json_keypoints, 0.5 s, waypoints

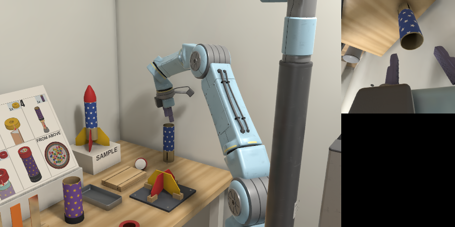R 551 -339 187, -14 -16 -98, 77 -64 -1, 60. Camera -258 825 660, 54 -78 -30, -82 -57 1
{"arm": {"points": [567.9, -319.8, 304.4, 520.5, -313.5, 187.3, 582.2, -364.4, 186.9]}}

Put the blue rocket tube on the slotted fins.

{"arm": {"points": [569.6, -325.7, 251.4, 522.7, -320.2, 134.1, 585.3, -370.1, 134.0]}}
